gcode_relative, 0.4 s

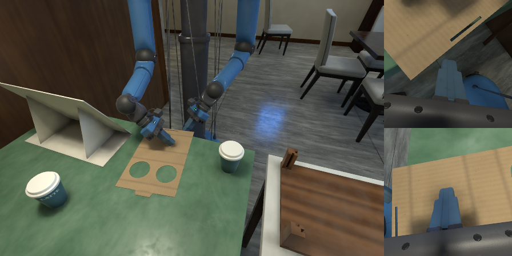R 458 -73 20, 10 67 -74, 99 -14 0, 0. L 345 -21 -13, 35 -57 -74, -85 -52 0, 0. Base. Camera 997 55 557, -76 -5 -65, -6 100 -2

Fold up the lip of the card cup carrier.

T1 G91 G1 X0.0 Y0.1 Z-1.5 A0.0 B0.0 C0.0 S0.3
T2 G91 G1 X10.0 Y-1.0 Z21.8
